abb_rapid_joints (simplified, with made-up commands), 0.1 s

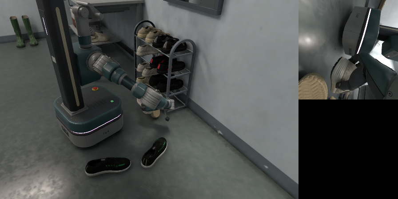R joints 36 69 -76 85 -35 75 -16, 359 -223 134, 35 80 -50, -92 40 0, 64, tips 27 0 124, 22 82 129, 4 77 125, -13 71 122, -27 75 109. Torso joints 52. Base. Camera -496 -1114 1057, 58 59 -57, 72 -69 2
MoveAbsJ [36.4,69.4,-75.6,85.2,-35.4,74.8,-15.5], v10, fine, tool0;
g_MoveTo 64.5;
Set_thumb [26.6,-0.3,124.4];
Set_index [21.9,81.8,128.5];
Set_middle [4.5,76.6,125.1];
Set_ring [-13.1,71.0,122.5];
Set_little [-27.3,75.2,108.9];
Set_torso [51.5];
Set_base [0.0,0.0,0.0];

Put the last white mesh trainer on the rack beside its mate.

MoveAbsJ [36.2,69.5,-75.4,85.2,-35.1,74.8,-16.1], v50, fine, tool0;
g_MoveTo 49.9;
Set_thumb [19.7,34.9,122.4];
Set_index [21.8,70.5,128.2];
Set_middle [4.3,64.6,121.2];
Set_ring [-12.0,58.9,118.9];
Set_little [-27.5,75.9,108.9];
Set_base [-11.5,1.5,-1.9];
